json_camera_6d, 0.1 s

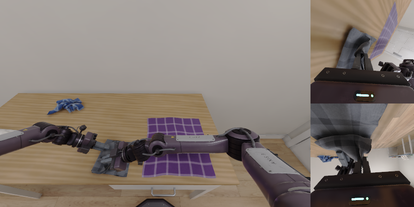R -235 262 542, -87 35 35, 1 71 -71, 4. L -261 238 619, 79 44 43, 60 -70 -39, 10. Base. Head 0 45. Camera 1479, 0 -70 -71
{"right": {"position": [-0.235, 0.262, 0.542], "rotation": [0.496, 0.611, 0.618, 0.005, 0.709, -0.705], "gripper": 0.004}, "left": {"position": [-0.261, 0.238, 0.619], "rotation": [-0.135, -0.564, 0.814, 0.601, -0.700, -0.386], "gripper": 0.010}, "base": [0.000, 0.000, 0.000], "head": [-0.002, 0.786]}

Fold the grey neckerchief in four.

{"right": {"position": [-0.234, 0.264, 0.544], "rotation": [0.496, 0.611, 0.618, 0.005, 0.709, -0.705], "gripper": 0.004}, "left": {"position": [-0.260, 0.235, 0.617], "rotation": [-0.115, -0.583, 0.804, 0.632, -0.667, -0.393], "gripper": 0.007}, "base": [0.000, 0.000, 0.000], "head": [-0.001, 0.786]}
